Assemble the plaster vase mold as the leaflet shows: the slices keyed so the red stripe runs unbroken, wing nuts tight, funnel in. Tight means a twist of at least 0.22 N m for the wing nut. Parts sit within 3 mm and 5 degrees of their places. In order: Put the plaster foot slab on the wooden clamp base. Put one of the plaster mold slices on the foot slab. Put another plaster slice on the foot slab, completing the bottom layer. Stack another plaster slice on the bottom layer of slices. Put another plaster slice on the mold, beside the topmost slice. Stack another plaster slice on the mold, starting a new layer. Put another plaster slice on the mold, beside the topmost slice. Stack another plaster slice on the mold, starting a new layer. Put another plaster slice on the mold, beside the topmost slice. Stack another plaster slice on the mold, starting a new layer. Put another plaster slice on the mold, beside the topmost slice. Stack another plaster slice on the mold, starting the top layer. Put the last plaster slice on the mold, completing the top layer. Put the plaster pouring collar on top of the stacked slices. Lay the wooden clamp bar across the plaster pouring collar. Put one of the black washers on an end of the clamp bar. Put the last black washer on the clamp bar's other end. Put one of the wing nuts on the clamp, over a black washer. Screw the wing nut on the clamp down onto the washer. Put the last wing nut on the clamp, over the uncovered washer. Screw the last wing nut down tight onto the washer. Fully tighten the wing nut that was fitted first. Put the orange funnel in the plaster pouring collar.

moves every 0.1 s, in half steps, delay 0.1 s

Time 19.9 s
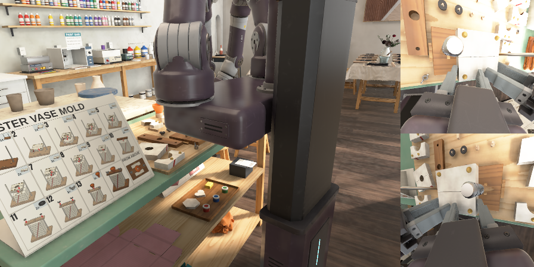C521 R504585546452586484533534588046e538473525 L494584531492587548563466570046e494481458

R494520484 L506512512506506498500
R492542486496498504500 L506534514
R490552488 L504544516506506498500
R488550488496500502500 L502540518506506498500
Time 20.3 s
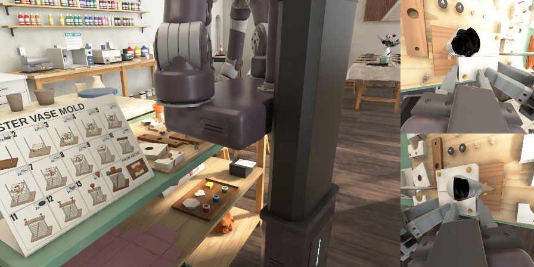C521 R503591546452586485533534588046e537479528 L494590531493587549563466570046e494488459

R488546488 L502536516
R490540486 L504532514506506498500
R492524484 L506516512
L508500512
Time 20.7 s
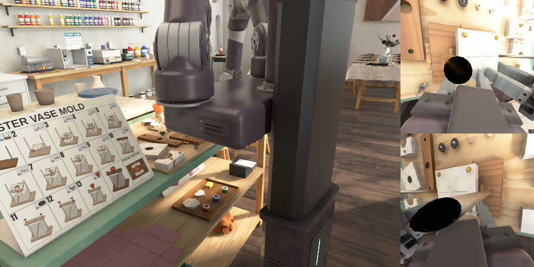C521 R502600547452586485534534587046e536486530 L492599532493587549564466569046e493496460

hold
hold
hold
hold
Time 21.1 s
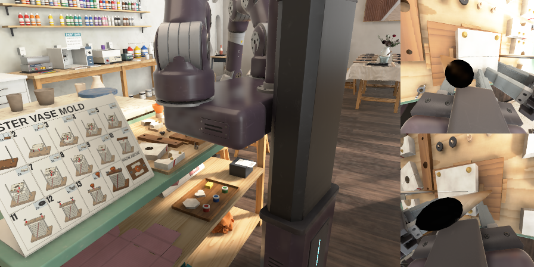C521 R502600547452587486535534587046e536486530 L492600532493587549564466569045e493496460

hold
R492506482492498502500 L506496510502506496500
R490512480490500502500 L504500508500506494500
R490514482490500502500 L504504510502506496500
R492512484 L506504512504506496500
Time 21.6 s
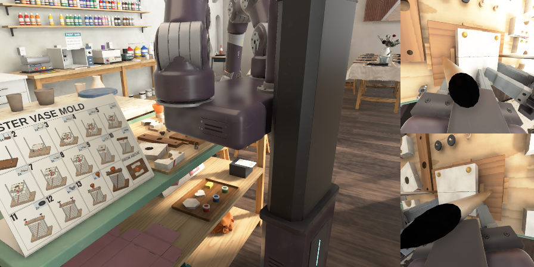C521 R502602547453586484536536586046e535488531 L492601532495588547565467569045e492496462

R494512482 L508504510
R494510482 L508502510
R494506482 L508498510
hold
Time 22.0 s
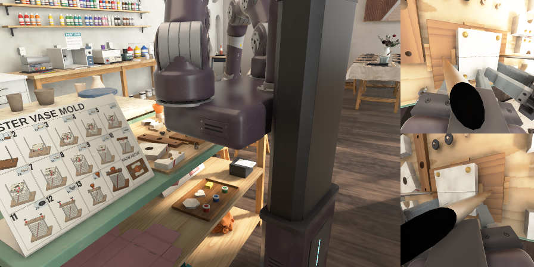C521 R502604546452586484537536586046e535489532 L491603532495588547565467568045e492498462

R492506482494496502500
hold
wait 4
R494500482492496498500 L510492510500504494500
R494496482490496496500 L510488510498504490500
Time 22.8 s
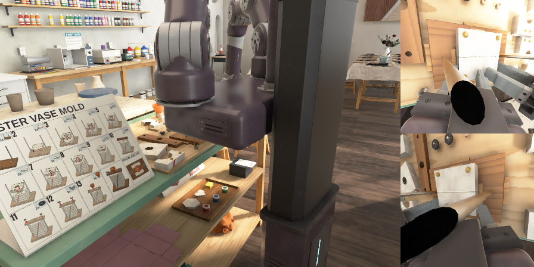C521 R502604546453587484537536586046e535489532 L492603532496588547565467568045e492497464

R492496484490496496500 L508488510500502490500
R494500482 L508492510
R494506480 L510498508
R494510482494498502500 L510502510506504496500
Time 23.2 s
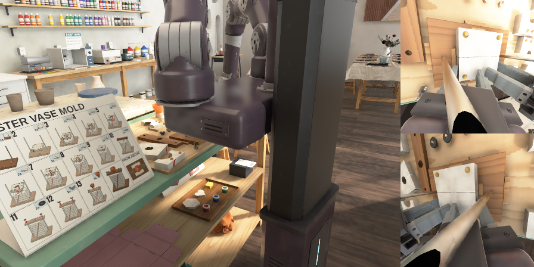C521 R501604546456588481538537585046e534489532 L491603532499590544563467570045e491494466

R494510482 L510502510
hold
hold
hold
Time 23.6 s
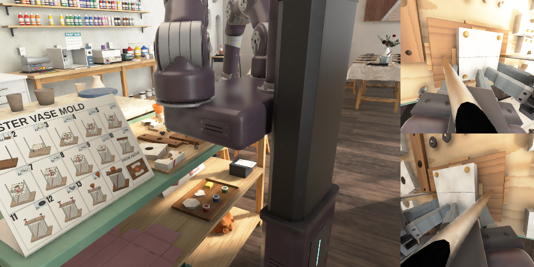C521 R501604547456588482538537585045e534489532 L492603531498589545564467570045e491495466

hold
hold
hold
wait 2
R496502480492498498500 L510496510502504492500
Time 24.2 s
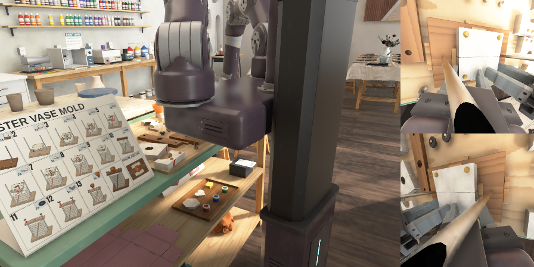C521 R501604547456588482538537585045e533489532 L492603532498589545564467570045e491495466

R496498480490498496500 L510492510500504488500
R494498482488498496500 L508492510500506488500
R494500484 L508492510502506492500
R494506482494498500500 L508496510
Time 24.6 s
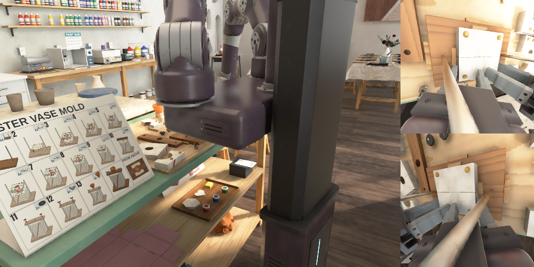C521 R502604546460589479540538583046e532488533 L492603532503591542563466570045e489492471

R494510482 L510502510
L508502510
hold
hold
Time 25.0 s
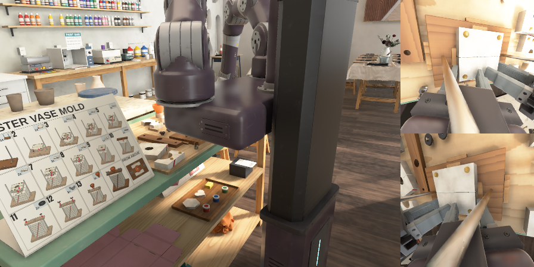C521 R502604546460589480541537584045e532489533 L492604532503591542563466570045e489493471

hold
R494508480
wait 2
R500508490 L504500502
R506508498 L498500496
R506506498 L496500492
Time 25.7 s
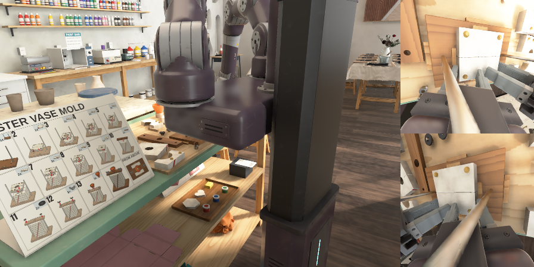C521 R502605547460589478540538583043e533490534 L491604531504590543563465569043e488493470

R504498500 L496494492502500498514
R506478498 L496474490
R508454488 L496450486500498498487
R523442456 L495430462
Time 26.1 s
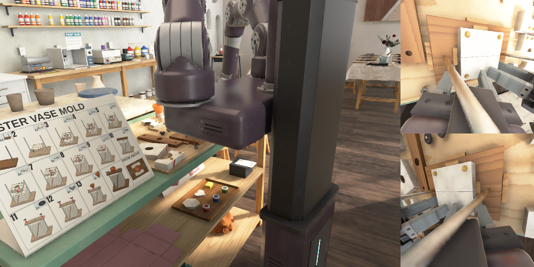C521 R503602547460588476539540583042e534486533 L491601530505590544563463568056e488488468

R539444423e525436466 L495420436500500500500
R552450399e533438461 L495418416
R556458393 L496426410
R548470407498498500500 L495444424
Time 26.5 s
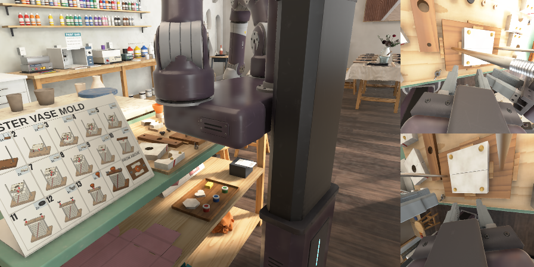C521 R512591531459588477540539583042e541472523 L490584517505589544563462568042e487472453

R533480431 L495462444
R517492462 L497482470
L500494488
L500500496
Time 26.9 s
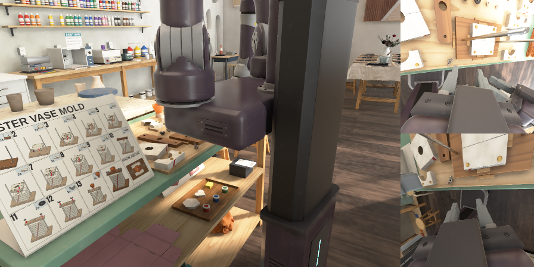C521 R519588519459588477539540583042e544469519 L490577508505590544563463568042e487466447

hold
R500498496
hold
hold
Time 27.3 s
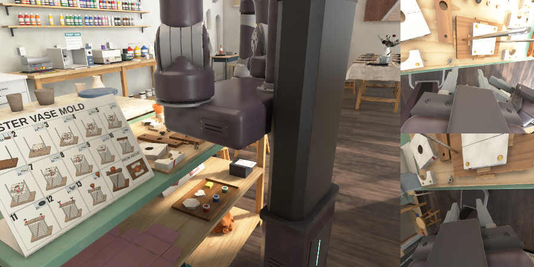C521 R519588519460588476539540583042e544469519 L490577508505590543563463569042e487466447

L498498500500500502500
L486496506500498506500
L468492513496494516500
L452488517490490524500e504498514
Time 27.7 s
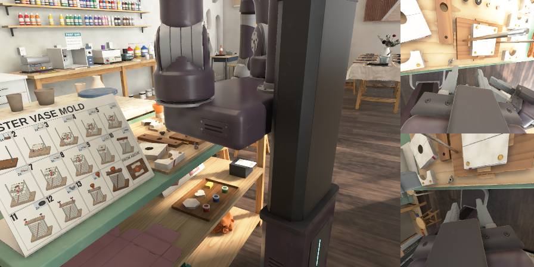C521 R519588519460588476539540583042e544469519 L487577508502590543563466570042e487466448

L452486509482488526500e504502514
L466486495470488519500e506504512
L492484482462492507500e506506514
L522484472458500495500e506504514
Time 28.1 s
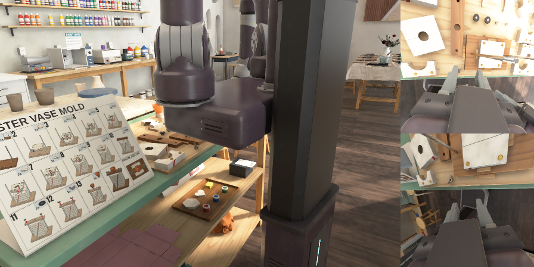C521 R519588519460588476539540583042e544469519 L479574509486596526561488579042e488466451

L543482471462506483500e506504514
L548482475470506479500
L540484485480506484500
L522492492490504490500
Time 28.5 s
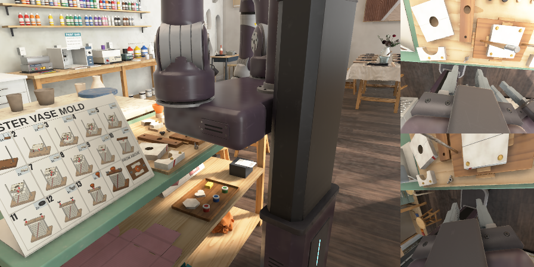C521 R519588519460588476539540583042e544469519 L487571505497600502563500578042e489467453

hold
L500498496
hold
hold
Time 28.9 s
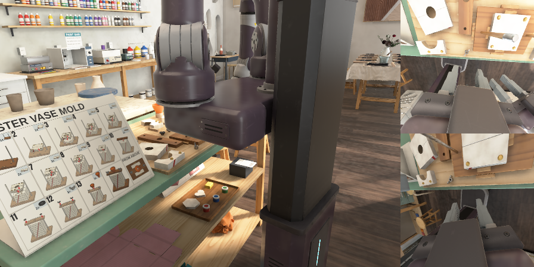C521 R519588519460588476539540583042e544469519 L489570504500600500564500577042e488467453

R514500508 L492486488500498500500
R534502525502500498505 L478468474
R557506545504502492500 L455458449500494500500
R577510561508502486500 L433458427500492500500
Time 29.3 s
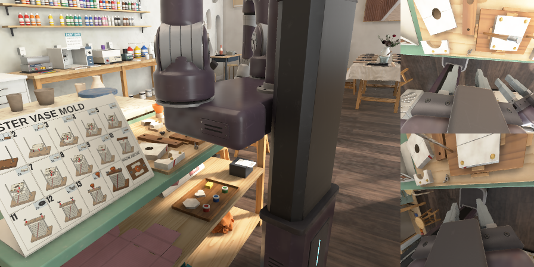C521 R525589525461589477540539583047e548470522 L484565499500600500562500578042e486461448

R589512572510502482500 L418462413500490500500
R595512578510502480500 L412468406500490500500
R597514580510502480500 L412472404498488500500
R599514580510502482500 L412474402498488502500
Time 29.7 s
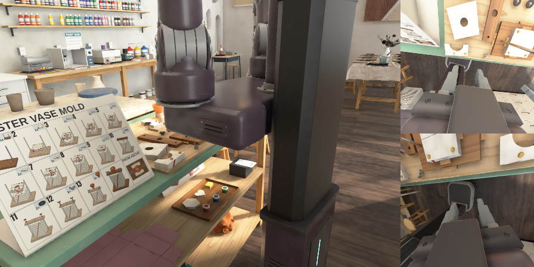C521 R545592542472595484545528585047e558472527 L467559480501600501556499583042e478452432

R599512580510502480500 L412476402498490502500
R599512580510502480500 L412476402498490502500
R599512580510502480500e520516510 L410476404498488502500e477470452
R599512580510504480500 L410476404498488502500
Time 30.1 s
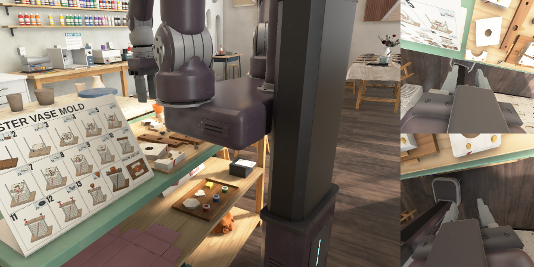C521 R566595559484598491549516585047e566478531 L448554460501600502549498587042e473446419

R597512580510504482500 L410476404496490502500
R595512578510502484500 L410478404496490502500
R579508565 L412478404498488502500
R559506549504502494500 L414478406498488502500
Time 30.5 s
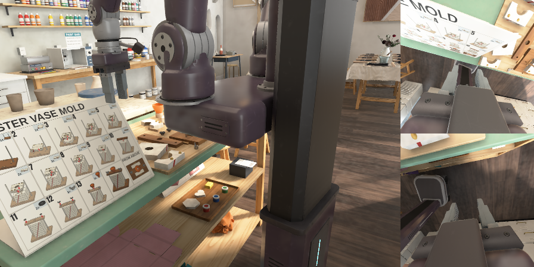C521 R585597575493600496552507585047e574487535 L430549440501600502542498591042e469443410

R533502529 L423480419498492502500
R514498510 L441486437496494502500
L463492459
hold
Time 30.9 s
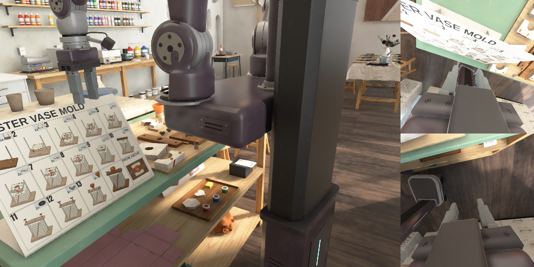C521 R589598579494600497553506585047e576490536 L418546426501600501538499593042e465443406

hold
hold
hold
L498498496500498500500
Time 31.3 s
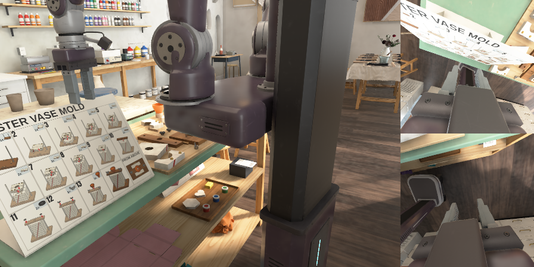C521 R589598579494600497553505585047e576490536 L418546426500600500538500593042e465443406

B500500501
B498499508
L500500498 B495497518
B492496530
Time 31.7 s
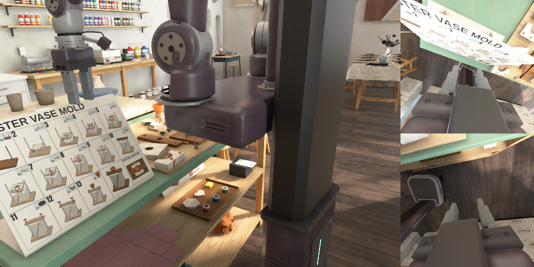C521 R586598581495600497551505586047e574490537 L418546423501600500534500594042e467443405

B490494541
B488492551
B485491559
B483490566
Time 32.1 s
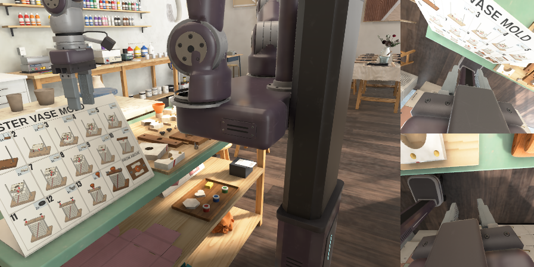C521 R569598586495600496538505593047e563490541 L425545406500600500521500598042e476443395

B482489572
B482488577
B481488579
B481488579
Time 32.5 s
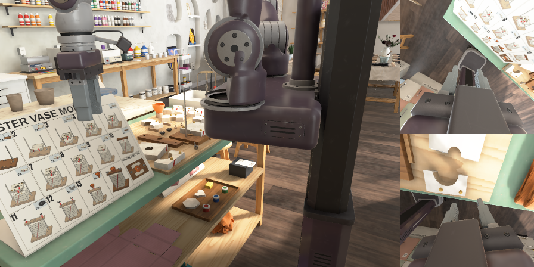C521 R540598589496600495516505599047e545490544 L441545382500600500498500600042e493443382

B481488578
B482489575
B483490570
B484490563
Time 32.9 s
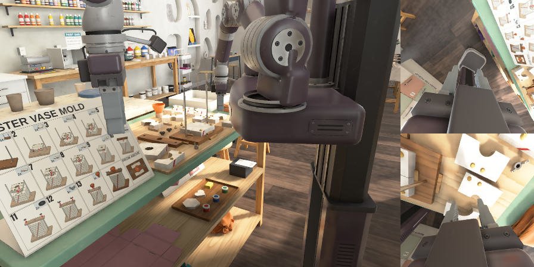C521 R512598586497600495494505600047e526490543 L462545362500600500476500597042e512443374

B486491555
B489493546
B492495535
B494497524
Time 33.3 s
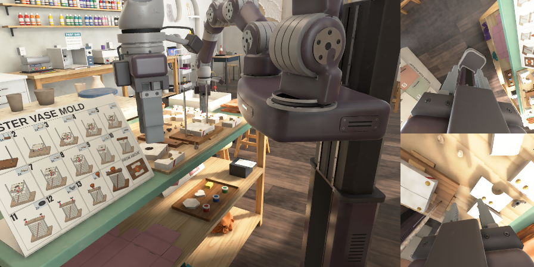C521 R495598582498600494480505598047e515490541 L477545352500600500463500593042e525443371

B497499512
B499499507
B500496511
B499492522
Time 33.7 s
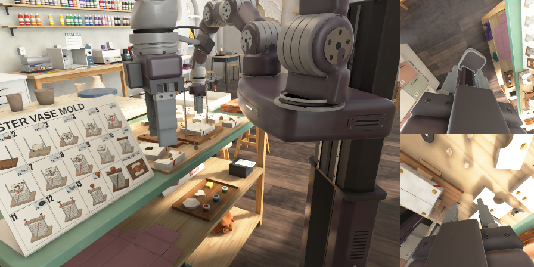C521 R490598580498600494476505597047e512490540 L480546349500600500459500591042e527443371

B499489534
B500486545
B500483554
B499480563
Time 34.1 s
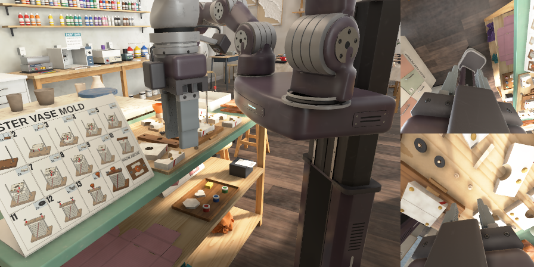C521 R471598576499600494464505593047e498490539 L490545346500600500448500585042e535443373

B499478570
B500477575
B500476577
B500475579
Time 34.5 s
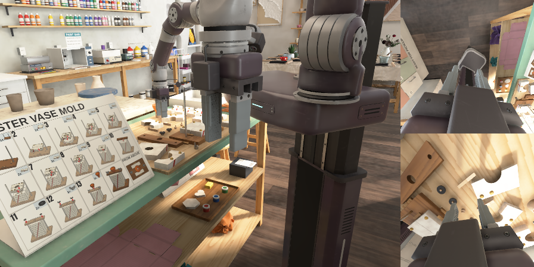C521 R441598563500600494445505583047e474490532 L509545343500600500431500572042e546443378

B500475579
B500475577
B500477573
B500479568
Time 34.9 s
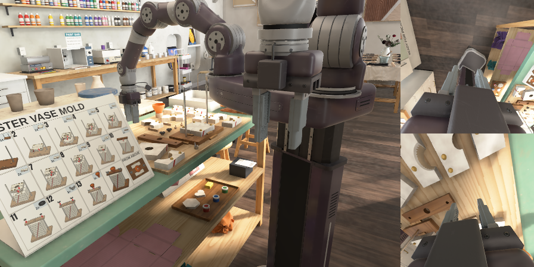C521 R412598542502600494427505568047e452490520 L529545344500600500416500554042e557443387

B500481561
B499484552
B499487542
B500490531
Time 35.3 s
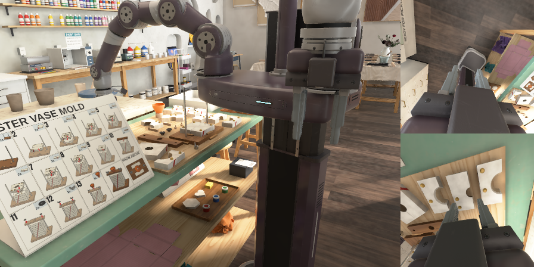C521 R395598524503600495417505556047e438490509 L542545347500600500409500540042e563443394

B500494519
B500498508
hold
hold
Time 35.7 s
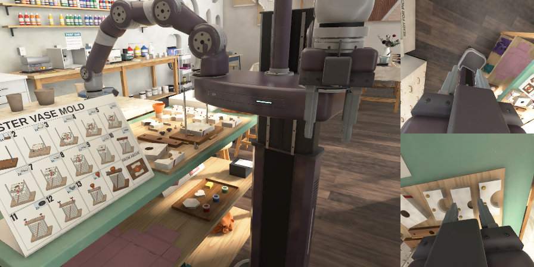C521 R392598519503600495415505553047e435490506 L545545347500600500407500537042e564443395

hold
hold
R492502514
R482504526502500502500
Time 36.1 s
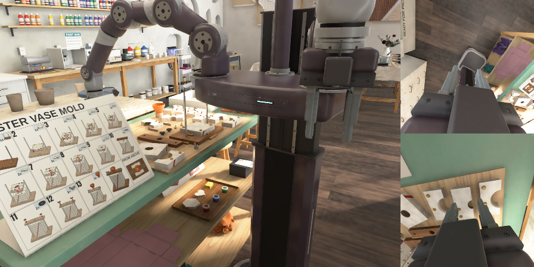C521 R391598521503600494415505553047e435491506 L545545347500600500407500537042e564443395

R469510539506500504500
R465514545508500504500
R471520539508500504500
R482522528
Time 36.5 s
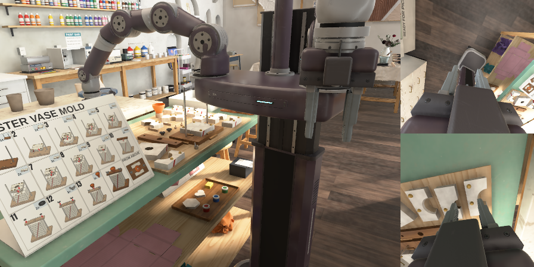C521 R384602529501600499415502553047e433499509 L545545347500600500407500537042e564443395

R492514514504500502500
R498502504
hold
hold
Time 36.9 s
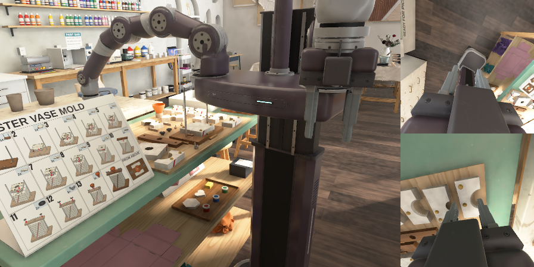C521 R383603531500600500415500553047e432502510 L545545347500600500407500537042e564443395

hold
hold
hold
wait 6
R502512500
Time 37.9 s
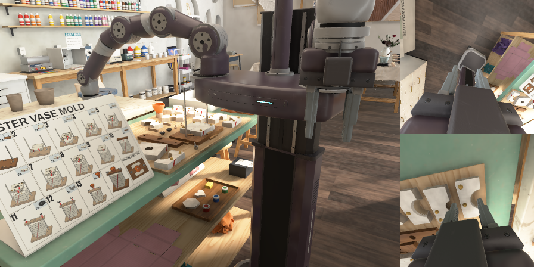C521 R383603531500600500415500553047e432502510 L545545347500600500407500537042e564443395

R502526500498502502500
R502532500
R502530500
R502524500
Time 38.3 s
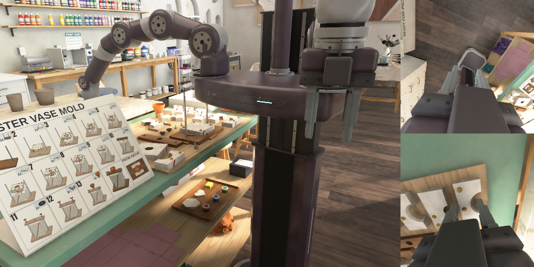C521 R383610531500600499416500554047e432508510 L545545347500600500407500537042e564443395

R504518498
R502508500
hold
hold
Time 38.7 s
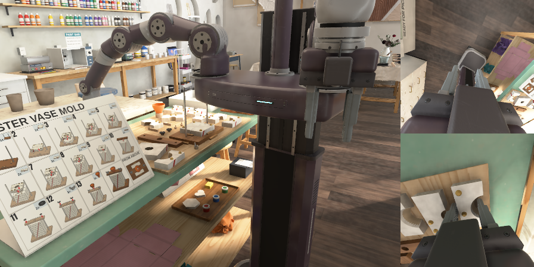C521 R383613531499600499416500554047e432510511 L545545347500600500407500537042e564443395

R502496500502500500483
hold
R502498498500500500500
hold
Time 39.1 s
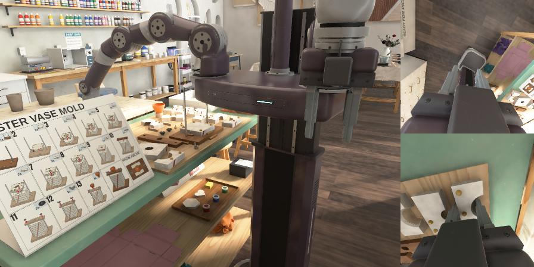C521 R383613531500600500416500554039e432510510 L545545347500600500407500537042e564443395

hold
R504490500
R504480500
R502462500
R502452498
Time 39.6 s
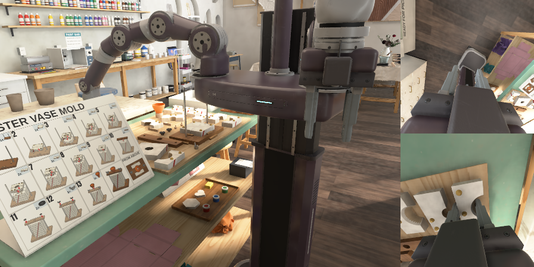C521 R383609531499600500416500554039e432506510 L545545347500600500407500537042e564443395

R502464498
R502484500
hold
hold
